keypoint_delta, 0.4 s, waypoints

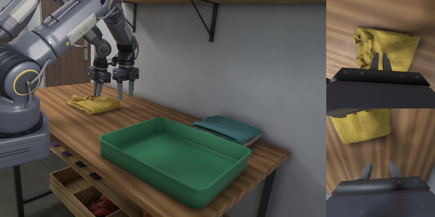R -142 301 1106, 1 100 2, 68 -2 73, 49. L -291 329 1199, -14 98 10, 79 17 -59, 10. Base. Camera 392, 3 30 95, 100 -8 0

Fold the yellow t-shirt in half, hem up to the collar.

R516503512502499491491502499 L499508498496499503506501495
